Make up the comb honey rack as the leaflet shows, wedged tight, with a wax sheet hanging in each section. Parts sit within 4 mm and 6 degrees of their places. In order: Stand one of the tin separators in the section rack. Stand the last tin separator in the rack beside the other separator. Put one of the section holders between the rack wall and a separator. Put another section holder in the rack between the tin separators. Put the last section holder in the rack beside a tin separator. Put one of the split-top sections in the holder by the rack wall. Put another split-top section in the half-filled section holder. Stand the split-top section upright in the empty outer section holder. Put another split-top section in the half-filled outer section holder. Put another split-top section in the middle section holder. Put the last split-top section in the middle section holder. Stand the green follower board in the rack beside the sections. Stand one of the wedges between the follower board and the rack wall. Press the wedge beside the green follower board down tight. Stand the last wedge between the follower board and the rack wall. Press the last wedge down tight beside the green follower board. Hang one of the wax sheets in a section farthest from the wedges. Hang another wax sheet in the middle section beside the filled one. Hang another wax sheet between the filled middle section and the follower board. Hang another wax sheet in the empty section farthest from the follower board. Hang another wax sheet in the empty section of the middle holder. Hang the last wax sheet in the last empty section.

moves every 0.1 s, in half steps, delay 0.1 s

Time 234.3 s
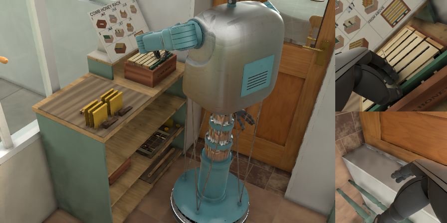C536 R624807640554552434563527573096t515488623i521606624m504606625e607706661 L495726692496600503586505450016t515469624i524437625m507438625e478670617

hold
hold
hold
hold
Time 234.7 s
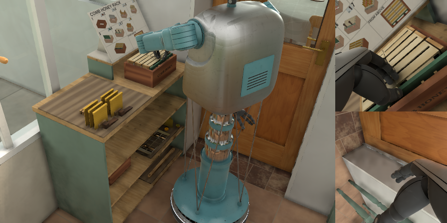C536 R624807640554552434563527573096t515488623i521606624m504606625e607706661 L495726692496600503586505450017t515469624i524437625m507437625e478670617

hold
hold
L500480500
L500460500
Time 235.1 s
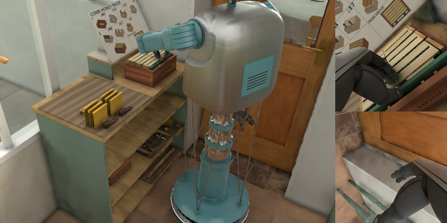C536 R624807640554552434563527573096t515488623i521606624m504606625e607706661 L495725692496600503586505450017t515469624i524437625m507437625e478670617

L500454500
L500458500
L500474500
hold
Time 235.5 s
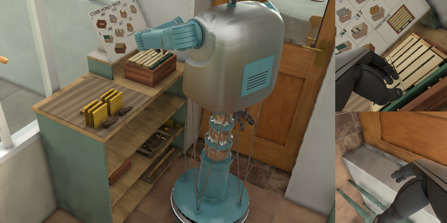C536 R624807640554552434563527573096t515488623i521606624m504606625e607706661 L495716692496600503586505450017t515469624i524437625m507437625e476667618

hold
hold
Lt500505502i500494502m499504498
Lt500517503i498480503m498515486
Lt500531501i495467501m499520468
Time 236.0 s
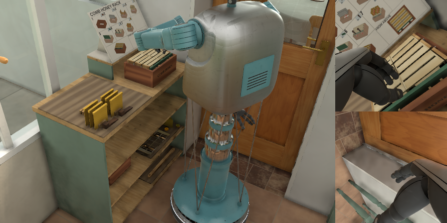C536 R624807640554552434563527573096t515488623i521606624m504606625e607706661 L495716692496600503586505450021t515472625i524433627m506440623e476667618

Lt500535497i495468497m501514457
Lt501527496i495478495m501504467
Li496490497
Lm500499494
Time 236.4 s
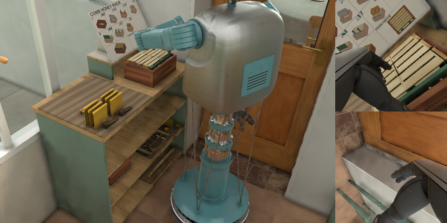C536 R624807640554552434563527573096t515488623i521606624m504606625e607706661 L495716692496600503586505450066t515510624i518400626m506457577e476667618

hold
hold
R500494500 L500502500e500490500
R500486500e500486500 Le502484500
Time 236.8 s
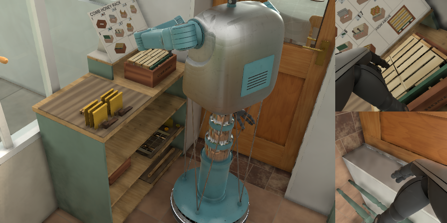C536 R624807640554552434563527573096t515488623i521606624m504606625e607706661 L495716692496600503586505450072t515513623i516395624m506456574e476667618

R500476500e500476498 Le508482497
R500470500e499468494 Le511482494
R500466502e499464492 Le513480494
R500468500e501466492 Le511480494
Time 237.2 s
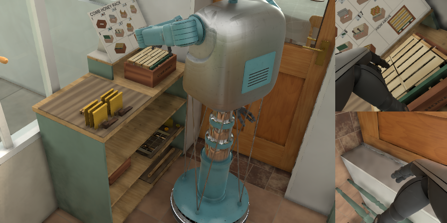C536 R624801641554552434563527573096t515488623i521606624m504606625e608702661 L495716692496600503586505450072t515513623i516394624m506456574e477663617

R500472498e501470494 L500500500e509480494
R500478498e499478496 Le507486495
R500486500e500486498
hold
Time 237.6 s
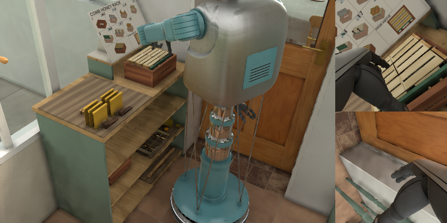C536 R624796640554552434563527573096t515488623i521606624m504606625e608695660 L495716692496600503586505450072t515513623i516394624m506456574e480659616

hold
hold
hold
L488498476500504500500t500498501i500507502
L475498449500510500500t500492502i500513502
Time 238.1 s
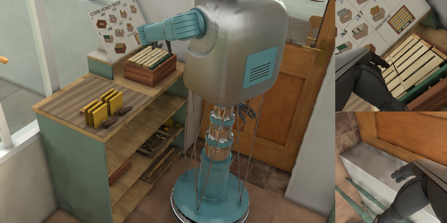C536 R624796640554552434563527573096t515488623i521606624m504606625e608695660 L495716692496600503586505449072t515513623i516395624m506456574e480659616

L461500425500514500500t500488501i500516501
L455502410502516502500t499487501i499512500e420498418
L452502405502518502500i499510499e420490410
L452500405500518502500t500495499i500511500e427486403
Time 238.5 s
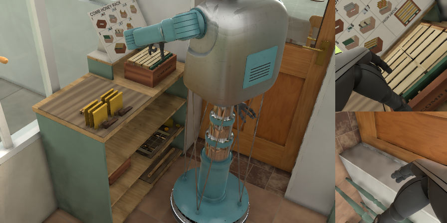C536 R624796640554552434563527573096t515488623i521606624m504606625e608695660 L487716675496600505580507440049t515499626i515413626m506456574e466659603

L451500403500518502500t500496498i500512500e436484397
L451500403500518502500t500492499i500511500e444478392
L450500403500518502500t500490500i500505500e453472386
L451500403500518502500t500489500i500504500e462468381
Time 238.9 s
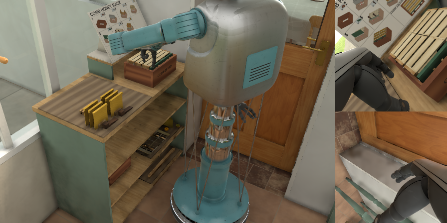C536 R624796640554552434563527573096t515488623i521606624m504606625e608695660 L476716655495600507571509430035t515491624i515426625m506457574e452656581

L451500403500522502500t500489500i500502500e473462375
L451502403500524502500t500501500i500503500e484458369
L452500405502528502500t501495499i501509498m500500499e496446365
L452500405502532502500t500497500i499500500m500500501
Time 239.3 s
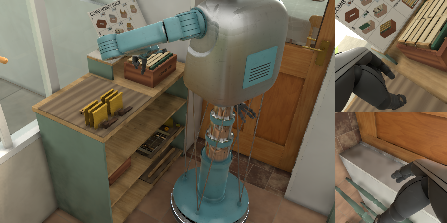C536 R624796640554552434563527573096t515488623i521606624m504606625e608695660 L466716634494599509558510419025t515483625i515429625m506457574e446648554

L455500410503536504500t500495500i499498500m500500501
L458502416503536504500t500497500i500501500m500500501
L461502421502536502500i500499500
L461500425502538502500
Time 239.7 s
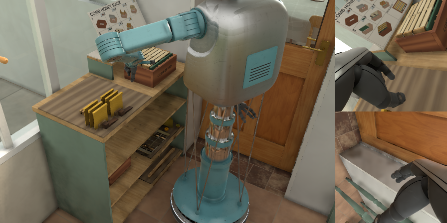C536 R624796640554552434563527573096t515488623i521606624m504606625e607695660 L456716615494599512535513407019t515478624i515431625m506457574e450636528

L463500425503538504500
L466502429504534501500
L472500444504526501500
L478498463503520504500
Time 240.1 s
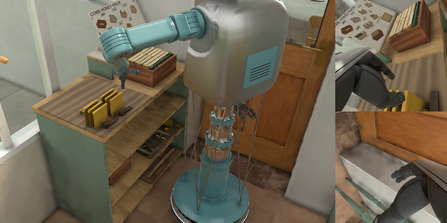C536 R624796640554552434563527573096t515488623i521606624m504606625e608695660 L449716599496599516510516402020t515478624i515429625m506457574e457626515

L483500470500516502500
L485502470500514500500
L485502468502516502500e494474513
L476500451503524504500e497474509
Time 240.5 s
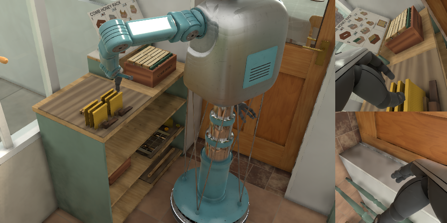C536 R624796640554552434563527573096t515488623i521606624m504606625e607695660 L445716593497598518497518402020t515478624i515429625m506457574e457620515

L467500435503532504500e497478509
L463504425502536502500e497490507
L463508425502538502500
L466520429503536504500
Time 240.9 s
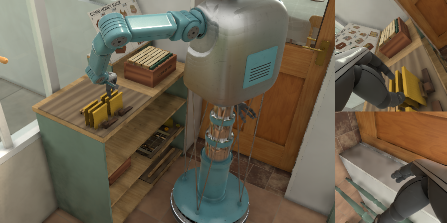C536 R624796640554552434563527573096t515488623i521606624m504606625e607695660 L438716579498598521474520406020t515478624i515429625m506457574e456615517

L469532436503534504500
L475538449500530502500
L482536464500522502500
L491522483500510502500
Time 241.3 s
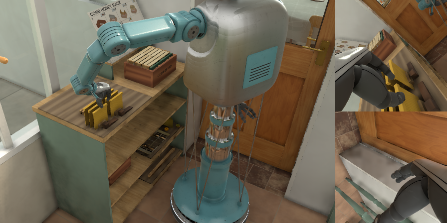C536 R624796640554552434563527573096t515488623i521606624m504606625e608695660 L432723566502597523452521415020t515478624i515429625m506457574e455623518

L499508494
hold
hold
L500520500503500504500
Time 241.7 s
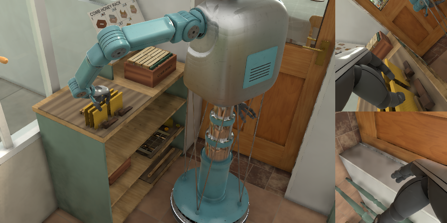C536 R624796640554552434563527573096t515488623i521606624m504606625e608695660 L432725565502597523450521416020t515478624i515429625m506457574e454627519

L502544500506498509500
L502564500
L502576500
L500580500
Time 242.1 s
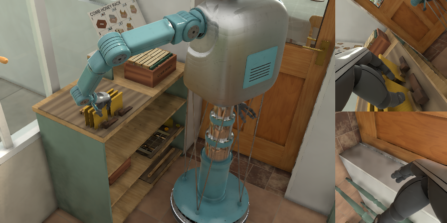C536 R624796640554552434563527573096t515488623i521606624m504606625e608695660 L432735565498597525449521416020t515478624i515429625m506457574e454633519

L500576500
L500560500
L500542500
L500522500
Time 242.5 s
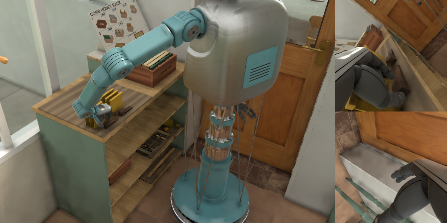C536 R624796640554552434563527573096t515488623i521606624m504606625e608695660 L432749565498597526449521416020t515478624i515429625m506457574e456649523

hold
hold
Lt500498500i500502500
Lt500496500i500504500
hold
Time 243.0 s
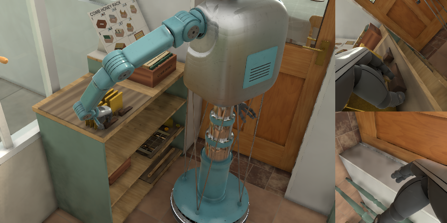C536 R624796640554552434563527573096t515488623i521606624m504606625e608695660 L432751565497597525449521416018t515477624i515430625m506457574e456652524

Lt500496500i500504500
Lt500496500i500504500
Li500504500
Lt500496500i500505500
